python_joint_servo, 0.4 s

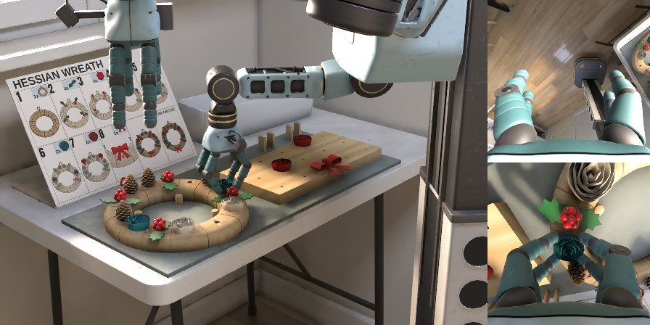R joints -21 16 3 112 16 -91 -23, 312 -303 60, 1 0 -100, 90 43 1, 27, tips 20 -22 129, 19 22 130, -19 21 130, -19 -22 130. L joints 120 69 -106 110 104 -98 131, 429 306 442, 0 0 -100, 0 -100 0, 112, tips 19 66 131, 19 -66 131, -19 -66 131, -19 66 131. Torso joints 809. Base. Camera 342 1297 754, -4 -93 -37, -100 5 -1
right.servo_j([-0.363, 0.277, 0.058, 1.957, 0.283, -1.584, -0.394])
right.gripper.move(0.027)
right.move_thumb(0.020, -0.022, 0.129)
right.move_index(0.019, 0.022, 0.130)
right.move_middle(-0.019, 0.021, 0.130)
right.move_ring(-0.019, -0.022, 0.130)
left.servo_j([2.095, 1.201, -1.842, 1.922, 1.822, -1.714, 2.285])
left.gripper.move(0.112)
left.move_thumb(0.019, 0.066, 0.131)
left.move_index(0.019, -0.066, 0.131)
left.move_middle(-0.019, -0.066, 0.131)
left.move_ring(-0.019, 0.066, 0.131)
torso.move(0.809)
base.move(0.000, 0.000, 0.000)

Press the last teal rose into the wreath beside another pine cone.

right.servo_j([-0.376, 0.283, 0.085, 2.040, 0.299, -1.658, -0.374])
right.gripper.move(0.034)
right.move_thumb(0.020, -0.025, 0.129)
right.move_index(0.019, 0.025, 0.130)
right.move_middle(-0.019, 0.025, 0.130)
right.move_ring(-0.019, -0.026, 0.130)
left.servo_j([2.095, 1.202, -1.842, 1.924, 1.821, -1.713, 2.286])
